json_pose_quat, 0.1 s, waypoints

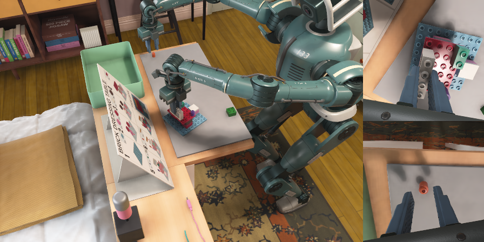R 557 -448 55, 0 0 -100, -97 -26 0, 30. L 574 2 97, 0 0 -100, -92 -40 -1, 14. Base. Camera 789 861 1028, -17 -64 -75, -96 29 -3
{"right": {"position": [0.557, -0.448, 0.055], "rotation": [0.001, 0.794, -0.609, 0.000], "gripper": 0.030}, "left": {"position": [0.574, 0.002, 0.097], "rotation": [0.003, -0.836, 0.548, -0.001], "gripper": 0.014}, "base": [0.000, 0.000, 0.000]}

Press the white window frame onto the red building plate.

{"right": {"position": [0.558, -0.448, 0.054], "rotation": [0.002, 0.794, -0.609, -0.001]}, "left": {"position": [0.574, 0.002, 0.087], "rotation": [0.002, -0.836, 0.548, 0.001], "gripper": 0.000}}
